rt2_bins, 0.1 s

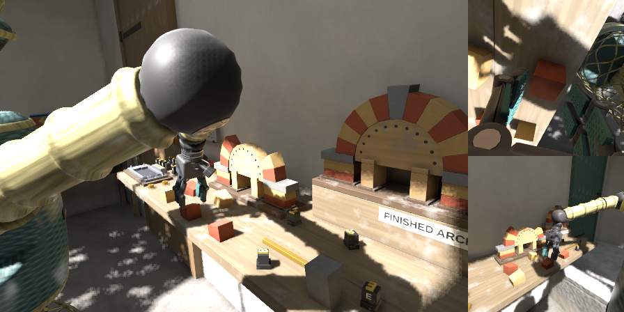R 548 -54 919, -4 28 -96, -99 -14 0, 61. Camera 297 -892 1246, 43 87 -23, 89 -46 -7

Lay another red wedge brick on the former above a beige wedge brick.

0 128 129 119 128 128 128 117
